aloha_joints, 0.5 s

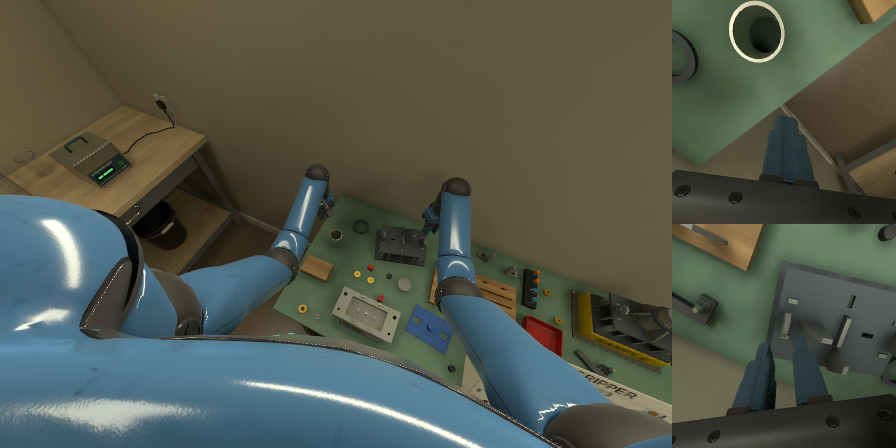R joints -2 32 65 0 -98 -27, 618 -195 144, -2 0 -100, -49 87 1, 21. L joints 0 26 71 0 -96 30, 592 216 119, 0 0 -100, -50 86 0, 0. Torso joints 841. Base. Camera 97 18 902, 51 14 -85, 27 -96 0
[0.000, 0.449, 1.232, -0.002, -1.676, 0.528, 0.00, -0.037, 0.553, 1.142, 0.002, -1.709, -0.471, 0.23, 0.841, 0.000, 0.000, 0.000]

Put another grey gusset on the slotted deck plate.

[-0.001, 0.449, 1.233, -0.003, -1.676, 0.529, 0.00, 0.164, 0.439, 1.290, 0.005, -1.737, -1.239, 0.23, 0.841, 0.000, 0.000, 0.000]
